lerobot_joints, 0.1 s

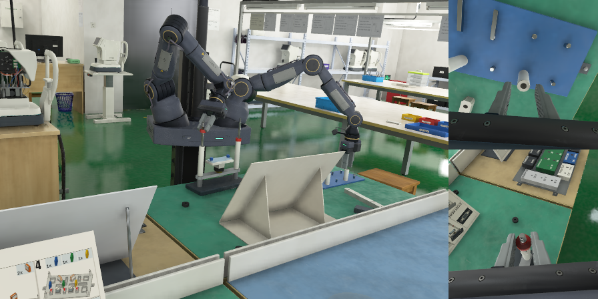R joints -24 47 33 122 -78 87 -27, 367 -67 1019, 51 -49 -71, -70 -72 0, 23. L joints 54 47 -11 71 -2 44 -31, 319 658 834, 0 0 -100, -47 88 0, 37. Torso joints 583. Base. Camera 1974 -493 1389, -92 30 -26, 29 95 7
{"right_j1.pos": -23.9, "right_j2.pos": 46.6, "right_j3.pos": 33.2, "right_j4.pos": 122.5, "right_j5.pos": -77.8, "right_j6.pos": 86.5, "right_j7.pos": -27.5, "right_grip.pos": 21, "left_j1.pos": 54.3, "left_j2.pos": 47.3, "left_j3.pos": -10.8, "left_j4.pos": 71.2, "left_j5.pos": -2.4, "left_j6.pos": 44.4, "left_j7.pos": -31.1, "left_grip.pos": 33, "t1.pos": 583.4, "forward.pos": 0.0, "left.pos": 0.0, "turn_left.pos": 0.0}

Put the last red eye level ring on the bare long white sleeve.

{"right_j1.pos": -23.8, "right_j2.pos": 51.6, "right_j3.pos": 30.6, "right_j4.pos": 123.4, "right_j5.pos": -81.8, "right_j6.pos": 84.5, "right_j7.pos": -22.4, "right_grip.pos": 0, "left_j1.pos": 54.9, "left_j2.pos": 50.1, "left_j3.pos": -10.6, "left_j4.pos": 70.3, "left_j5.pos": -2.2, "left_j6.pos": 42.3, "left_j7.pos": -31.2, "left_grip.pos": 33, "t1.pos": 583.5, "forward.pos": 0.0, "left.pos": -0.1, "turn_left.pos": 0.0}
